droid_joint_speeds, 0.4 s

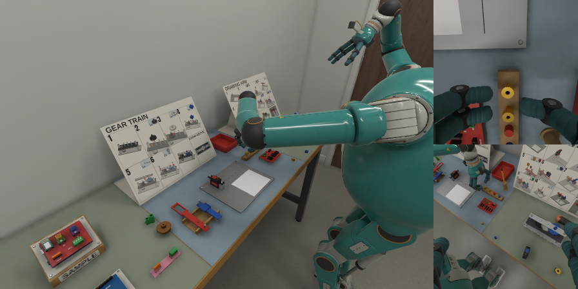R joints 66 91 12 136 -56 90 -48, 286 -199 407, 45 44 -78, 61 -79 -9, 126, tips 0 -75 146, 12 74 147, -12 74 147. L joints 77 49 -61 91 -99 93 52, 495 160 51, -6 -1 -100, 100 -7 -6, 26, tips 0 22 129, 12 -21 131, -12 -21 131. Torso joints 467. Base. Camera 30 897 589, 57 -64 -51, -76 -65 -2

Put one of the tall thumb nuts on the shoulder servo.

[-0.01, 0.00, 0.01, 0.00, 0.00, 0.00, 0.00, 0.00, 0.000, 0.000, 0.000, 0.000, 0.000, 0.000, 0.000, 0.000, 0.000, 0.02, -0.06, -0.03, -0.07, 0.00, 0.02, -0.06, 0.79, 0.000, 0.000, 0.000, 0.000, 0.000, 0.000, 0.000, 0.000, 0.000, 0.000, 0.000, 0.000, 0.000]
